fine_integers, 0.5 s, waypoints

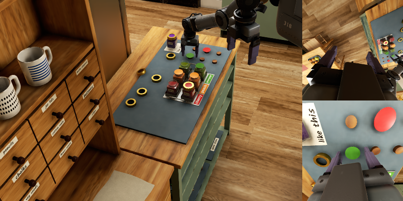R 26 -781 40, 0 0 -100, -69 73 0, 70. L 316 -54 583, 0 0 -100, 0 -100 0, 94. Base. Camera 1048 714 1333, -33 -66 -67, -86 51 -8
2558,-78109,3992,11617,-29150,26,7048,31560,-5395,58316,-31415,-4,3,9400,0,0,0

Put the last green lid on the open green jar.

2566,-78106,3998,11617,-29151,26,3448,31559,-5395,58316,-31411,-3,10,9400,9,13,0
